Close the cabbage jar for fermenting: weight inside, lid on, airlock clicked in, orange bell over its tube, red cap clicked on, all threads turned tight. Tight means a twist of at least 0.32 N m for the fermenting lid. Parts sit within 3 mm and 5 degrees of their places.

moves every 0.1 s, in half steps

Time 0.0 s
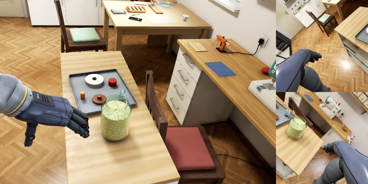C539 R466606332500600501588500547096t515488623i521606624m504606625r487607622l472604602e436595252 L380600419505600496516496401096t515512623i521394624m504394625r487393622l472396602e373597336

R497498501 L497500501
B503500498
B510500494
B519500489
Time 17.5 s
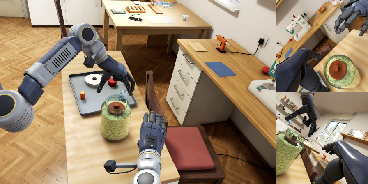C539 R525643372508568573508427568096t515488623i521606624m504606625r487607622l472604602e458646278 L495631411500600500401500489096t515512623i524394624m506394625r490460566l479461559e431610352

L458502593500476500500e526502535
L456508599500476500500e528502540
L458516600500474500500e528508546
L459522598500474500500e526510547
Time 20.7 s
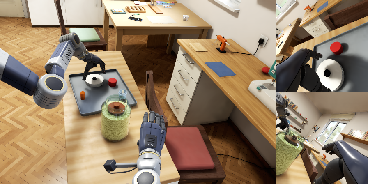C539 R524643372508568573508427568096t515488623i521606624m504606625r487607622l472604602e458646278 L465666483500600500427500432096t515512623i524394624m506394625r490460566l479461559e442624392

L502524501
L500530500
L498526499
L498516499
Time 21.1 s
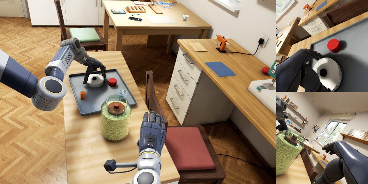C539 R525643372508568573508427568096t515488623i521606624m504606625r487607622l472604602e458646278 L466673483500600500427500432096t515512623i524394624m506394625r490460566l479461559e440627392

L497508501
hold
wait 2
Lt500490502i500505501m500505500
hold
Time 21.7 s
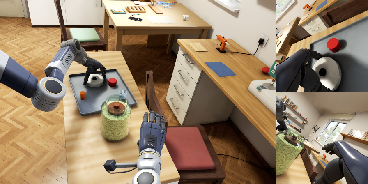C539 R524643372508568573508427568096t515488623i521606624m504606625r487607622l472604602e458646278 L466673483500600500427500432096t515511623i524396625m506395625r490460566l479461559e440627392

Li500506501m500505500
Lt501500500i500501500m500505500
Lt500501500m500505500
Lt500499500i500502500m500501500
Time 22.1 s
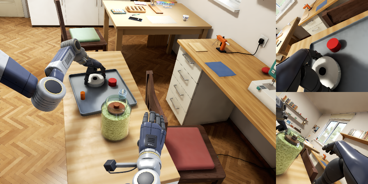C539 R525643372508568573508427568096t515488623i521606624m504606625r487607622l472604602e458646278 L466673483500600500427500432092t515507624i524399625m506400625r490460566l479461559e440627392

Lt500483503i499508502m500505501r500500499l500500499
Lt501468502i499515503m500511501r500500497l500500497
Lt501458499i499520502m500518499
Lt501461498i499521502m500519499r500500497
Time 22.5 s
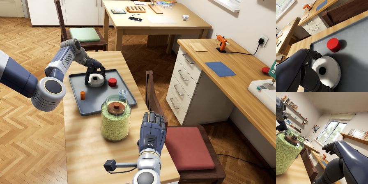C539 R524643372508568573508427568096t515488623i521606624m504606625r487607622l472604602e458646278 L466673483500600500427500432088t515503625i524399625m506400626r490460564l479461557e440627392

L498492499r500500497l501499498
L498480499t501463499l501499498e508486501
L498460499r500500497l501499498e514476503
L496436499r500500497l500500498e516468503
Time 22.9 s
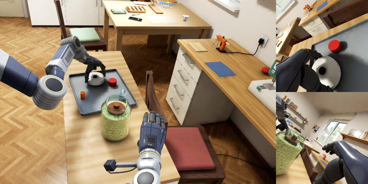C539 R524643372508568573508427568096t515488623i521606624m504606625r487607622l472604602e458647278 L466669483500600500427500432087t515503625i524400625m506400625r490460561l479460555e442625392

L502420488500496500500e515464493
L511414470500492500500r500499497l500500498e514462473
L519422447500486500500e506466447
L526434427500480500500
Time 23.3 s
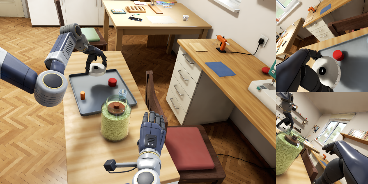C539 R524643373508568573508427568096t515488623i521606624m504606625r487607622l472604602e458646278 L468652477500600500431500427087t514503625i524400625m506401625r490459557l479460552e444617385

L533444414499478502500t502462499r499499499l500499499
L534448410499476502500
L535450408500476500500e474482423
L535452408500476500500r500499499e472482429
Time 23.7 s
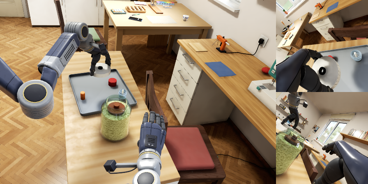C539 R525643372508568573508427568096t515488623i521606624m504606625r487607622l472604602e458646278 L476640458500600500445500416087t515503625i524400625m506401625r490458557l478459551e439614367

L535452408498476499500e473482439
L535454408498474499500
L535458408500474500500
L536464407500474500500
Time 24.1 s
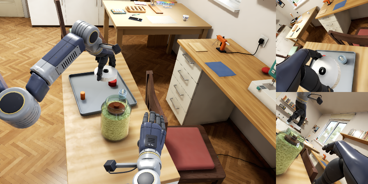C539 R525643372508568573508427568096t515488623i521606624m504606625r487607622l472604602e458646278 L483631440500600500460500408087t515503625i524400625m506401625r490458556l478459551e433611355

L537470403498474499500e481486470
L537480403498472499500e485484476
L538488401500472500500e491486484
L538494401500472500500e497484490
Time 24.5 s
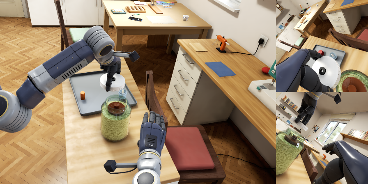C539 R525643372508568573508427568096t515488623i521606624m504606625r487607622l472604602e458646278 L492626418500600500479501402087t515503625i524400625m506401625r490458556l478459551e429609349

L531508418498478499500e499488496
L520524445498486499500e502498501
L508530471498492499500
L501524490498496499500
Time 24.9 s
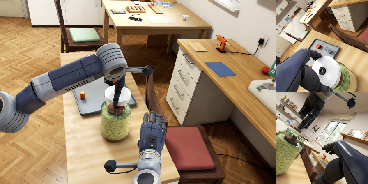C539 R525643372508568573508427568096t515488623i521606624m504606625r487607622l472604602e458646278 L498629402500600501494501400087t515503625i524400625m506401625r490458556l478459551e428608348

L498514499
Lt503462499i497521503r500499500
hold
hold
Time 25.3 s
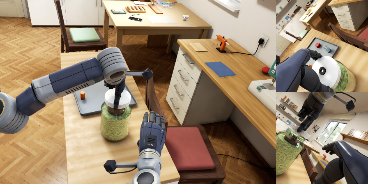C539 R525643372508568573508427568096t515488623i521606624m504606625r487607622l472604602e458646278 L499632401500600500495500400087t515503625i524400626m506401625r490457556l478459551e428609348

hold
L497498503
hold
hold
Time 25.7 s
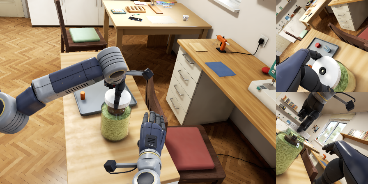C539 R525643372508568573508427568096t515488623i521606624m504606625r487607622l472604602e458646278 L499632402500600500495500400087t516503625i524400626m506401625r490457556l478459551e428609348

hold
L494500500499500497500t501462499
L492504499499500496500
L494514500
L494520500501500498500
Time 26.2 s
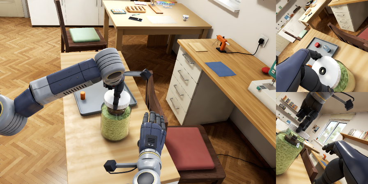C539 R525643372508568573508427568096t515488623i521606624m504606625r487607622l472604602e458646278 L498633401502600500495500400087t515503625i524400626m506401625r490457556l478459551e427611348

L496520501
L496514501501504498500
L497506501500522500500t500462499i499521502
L495504502498546499500e478512484
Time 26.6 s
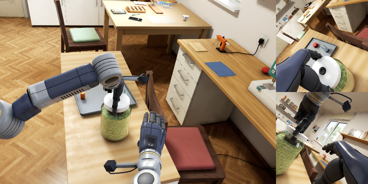C539 R525643372508568573508427568096t515488623i521606624m504606625r487607622l472604602e458646278 L498636401503600500488500401087t516503625i524400626m506401625r490457556l478459551e425614347

L495504502498576499500
L495504502499596502500
L495504502499602502500
L495504502500602500500t499462499m501518500
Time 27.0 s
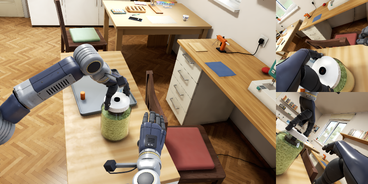C539 R524643372508568573508427568096t515488623i521606624m504606625r487607622l472604602e458646278 L498636402502600498431500428087t516503625i524400625m506401625r490457556l478459551e420616343

L494504504500604500500
L494504504500606500500
L496504505500608500500
L496504505499610502500
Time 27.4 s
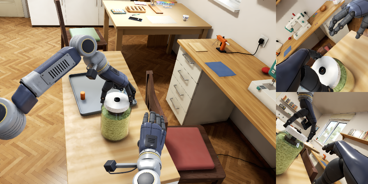C539 R525643372508568573508427568096t515488623i521606624m504606625r487607622l472604602e458646278 L498636402500600498400500497087t514502625i525400625m506400625r490457556l478459551e428614350

L497502503497612501500
L497502503498612499500e563476586
L497502503500612500500
L496504505499612502500e550454581
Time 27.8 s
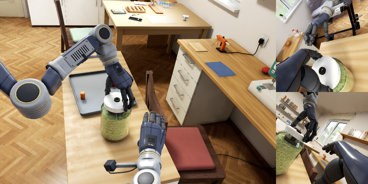C539 R525643372508568573508427568096t515488623i521606624m504606625r487607622l472604602e458646278 L498636402499600499430500572087t514502625i525400625m506400625r490457556l478459551e441610367

L496504505499612504500e545400565
L497504503499612502500e536374560
Re502498501 L497502501500598500500t503464499i497522503m501520500e521396561
L497500501501576498500t503465500i497520503m501519500e511434553
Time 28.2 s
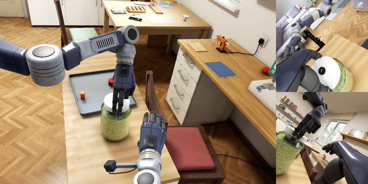C539 R525643372508568573508427568096t515488623i521606624m504606625r487607622l472604602e458646278 L498637402497600500501500600087t513502625i524400625m506400625r490457556l478459551e448587380

L497498501501548498500t501483502i499510502m500509501e506464538
L496496501t499500500i501500500m500499500
L494496500t499501500i501498500m500498500
L492494497t499502500i500497500m500497500
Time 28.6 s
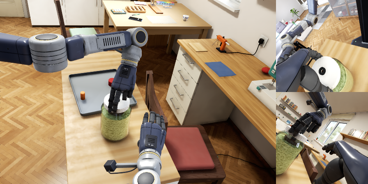C539 R525643372508568573508427568096t515488623i521606624m504606625r487607622l472604602e458646278 L498636402498600500522500598090t513504625i524399625m506399625r490457556l478459551e448583384

L494494498500488500500t500502500i500497499m500496500e499488497
L496496499500464500500t501505499i499497499m500496500r500501502l500501501
L496496499500434500500t503505499r500503504l501503503
L498498499500408500500t503505499r500502507l500502505e478478441
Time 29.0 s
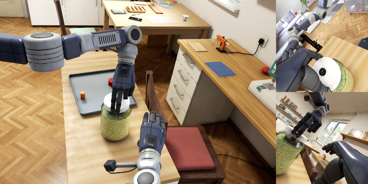C539 R525643372508568573508427568096t515488623i521606624m504606625r487607622l472604602e458646278 L498636402498600500495500600096t513510624i524396625m506395625r490458558l478460552e446579378

L497500501500396500500m500499500
L497502501500392500500t501501500r500500504l500500502
L497500503502390501500r500500502l501500502e459510413
L497500503502390501500r500500502
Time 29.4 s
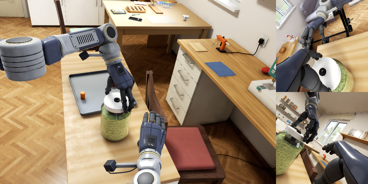C539 R525643372508568573508427568096t515488623i521606624m504606625r487607622l472604602e458646278 L498636402498600498424500565096t515512623i524394624m506394625r490459564l478461556e439577361

L497500503501392498500r500500502e442542407
L497500503501392498500l500500502
L497500501500398500500
L497500501500408500500e445528446
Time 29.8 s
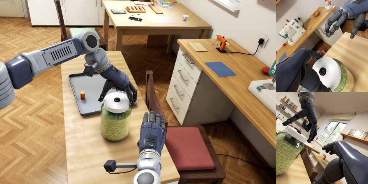C539 R525643372508568573508427568096t515488623i521606624m504606625r487607622l472604602e458646278 L498636402500600497400500491096t515512623i524394624m506394625r490459566l479461559e426585343

L497500501502414501500
L497500501502416501500
L497502501500418500500
L497502501500416500500
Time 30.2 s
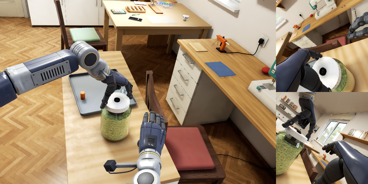C539 R525643372508568573508427568096t515488623i521606624m504606625r487607622l472604602e458646278 L498636402502600498425500434096t515512623i524394624m506394625r490459566l479461559e418594337

L497500501500412500500
L497500501500410500500e527544527
L497500501500422500500
L496500501500438500500
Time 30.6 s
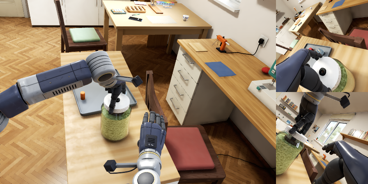C539 R525643372508568573508427568096t515488623i521606624m504606625r487607622l472604602e458646278 L498637402502600500478501402096t515512623i524394624m506394625r490459566l479461559e422602341

L496498501498464499500
hold
hold
L497498501500500500500t500497501i500503501m500503500
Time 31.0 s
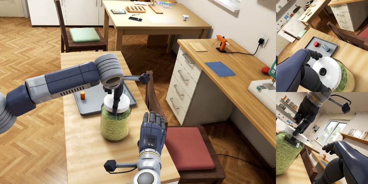C539 R525643372508568573508427568096t515488623i521606624m504606625r487607622l472604602e458646278 L498636402502600500494500400096t515512623i524394624m506394625r490459566l479461559e424602343

Lt500495501i500505501m500505500
L497500501
Lt500495501i500506500m500505500
Lt500499500i500505500m500505500
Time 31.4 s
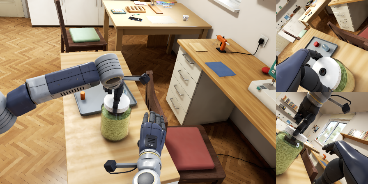C539 R525643372508568573508427568096t515488623i521606624m504606625r487607622l472604602e458646278 L498636402502600500495500400093t515508624i524400625m506399625r490459566l479461559e424602343

Li500501500m500505500
Lm500505500
Lt500493502i500505501m500502500
Lt500477503i499512502m500508500r500500498l500500499
Lt501463502i499519502m500515500r500500497l501500497
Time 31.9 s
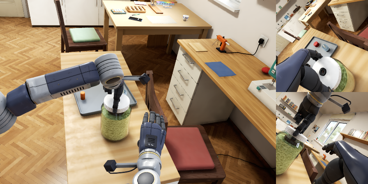C539 R525643372508568573508427568096t515488623i521606624m504606625r487607622l472604602e458646278 L498636402502600500495500400088t516506625i524402625m506402625r490459565l478461559e424602343

Lt501459500i499521501m500519499
Lr500500497
Lr500500497l501499498
Ll501499498
Lr500500497l500500498
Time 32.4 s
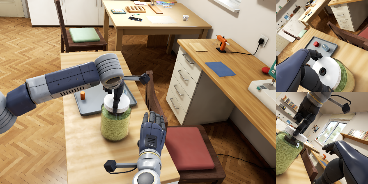C539 R525643372508568573508427568096t515488623i521606624m504606625r487607622l472604602e458646278 L498636402502600500495500400087t515505625i525403625m506403625r490459561l479460555e424602343

L497500501501502498500l500500498
L497502501501514498500
L497506501500532500500i497520502r500499497l500499498
L497508501500558500500e474498478
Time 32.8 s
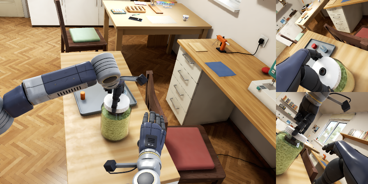C539 R524643372508568573508427568096t515488623i521606624m504606625r487607622l472604602e458646278 L498637402503600500483500401087t516505625i525403625m505403625r490459559l479460553e422603341

L497508501500582500500
L497510501500590500500
L497510501500588500500i498522501r499499499l500499499
L496510501499586502500
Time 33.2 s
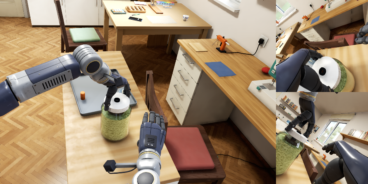C539 R524643372508568573508427568096t515488623i521606624m504606625r487607622l472604602e458646278 L498637402502600498429500430087t516504625i524402625m505403625r490459557l479459552e418599337

L496510501499586502500e524472515
L496510501500588500500
L496512501500596500500
L496512501499602502500
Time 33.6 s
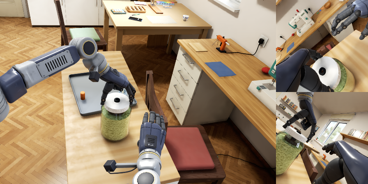C539 R524643372508568573508427568096t515488623i521606624m504606625r487607622l472604602e458646278 L498637402501600498401501488086t516504625i524402625m505403625r490458556l478459551e425593342

L495512502499606502500e572482577
L495514502497608501500e571486587
L496514501497608501500e563498591
L495514502499606502500e553506589
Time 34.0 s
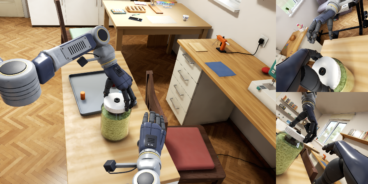C539 R524643372508568573508427568096t515488623i521606624m504606625r487607622l472604602e458646278 L498637402500600499422500562087t516504625i524402625m505403625r490458556l478459551e439590359

L495514502499594502500e540508578
L495514502499576502500t500462499m502519499r500499500
R497498501 L497516503499560502500
L497520503499548502500e517498542
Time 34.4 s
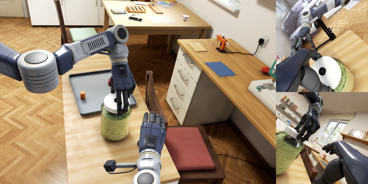C539 R524643372508568573508427568096t515488623i521606624m504606625r487607622l472604602e458646278 L499637402499600499469500595086t518504625i524402625m505403625r490457556l478459551e445591373

Re501498503 L497520503501540503500t496462499e511484534
L497518503501536503500t498461499i499521501m501518499e507492528
L497518503501530503500
L497518503501524503500
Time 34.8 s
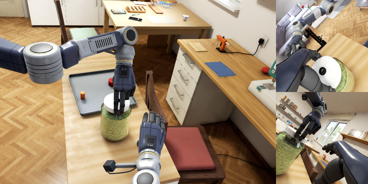C539 R524643372508568573508427568096t515488623i521606624m504606625r487607622l472604602e458647278 L499638402499600500493500600086t521504625i523402625m503404625r490457556l478459551e447587378

L494518504501516503500
L494518504
L494518504501506503500
hold
Lt495467501i500518502m502514500
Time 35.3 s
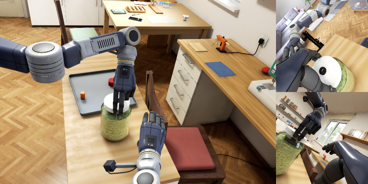C539 R524643372508568573508427568096t515488623i521606624m504606625r487607622l472604602e458646278 L499638402499600500498500600086t523504625i522402625m503404625r490457556l478459551e448588379

L494516504501498503500t498486501i500507501m501506500
L492514504501492503500t500501500i500499500m500499500e496496492
L493512502502494501500t501502500i500498500m500499500e499488496
L491506501t502503500i500498500m500498500e498490495
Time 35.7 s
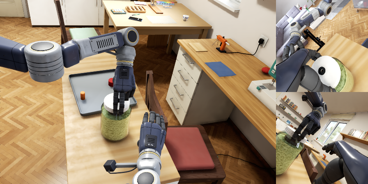C539 R524643372508568573508427568096t515488623i521606624m504606625r487607622l472604602e458646278 L499638402498600500494500600090t521506624i522400624m503402624r490457556l478459551e447586378

L494490500t501503500i500497500m500497500e499480502
L494474500t497505499i500494500m502492501r500501502l500500502e500468506
L495452502500498500500t495504499i501495500m503492501r500502506l500501503e497454509
L495432507500496500500t493496500i501503501m504504500r500502510l501502508e494436517
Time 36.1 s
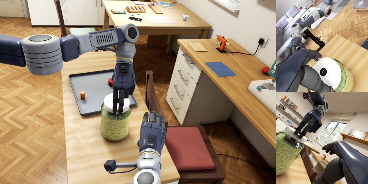C539 R524643372508568573508427568096t515488623i521606624m504606625r487607622l472604602e458646278 L498634402498600500493500600096t520511624i522393624m504394625r490458558l478459553e446579378

L500440523500486500500t495489501i501517502m502512500l501502507e494446523
L502462543500472500500i501513502
L502484554500464500500t499488500i501508499m500512500r500500501
L501494556501462498500t499489500i500507499m500512500
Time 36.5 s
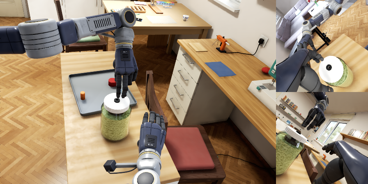C539 R524643372508568573508427568096t515488623i521606624m504606625r487607622l472604602e458647278 L499624410498600500475500597077t515500625i524408626m506407625r490459566l479461559e446571382

L502500554501462498500t500489500i500509499m500512500
L503502552501462498500t500495500i500509500m500505500
L502506554501464498500t500496500m500504500e505498523
L502512554500464500500t500500499i500501500m500501500
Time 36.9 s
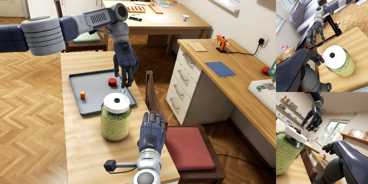C539 R524643372508568573508427568096t515488623i521606624m504606625r487607622l472604602e458646278 L500625421499600500449500586057t515490625i524418625m506417625r490460566l479461559e446571386

L502518554500462500500t500491499i500504499m500505499r500500499l500500499
L502524554501462498500t500500499i500501500m500501500r500501500l500500501
L502528554501464498500t500499500l500500501
L502536554503464499500l500500501
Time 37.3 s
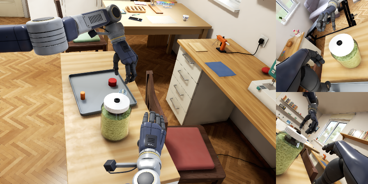C539 R524643372508568573508427568096t515488623i521606624m504606625r487607622l472604602e458646278 L501630433499600499427500568052t515487624i524419625m506420625r490460566l479461560e447573389

L503544552503462499500e507520517
L502550554501462498500r500499500e506522519
L502556554501464498500e508532520
L501562551500464500500e507534517
